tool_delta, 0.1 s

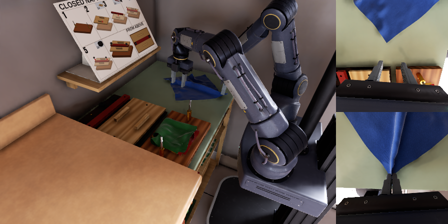R 306 646 1019, -7 100 3, 36 0 93, 2. L 56 539 931, -4 100 3, 81 5 -58, 45. Base. Camera 680, 1 61 79, 100 -1 0

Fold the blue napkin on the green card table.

R500500500500500500498 L522490524499500501500 B500500500
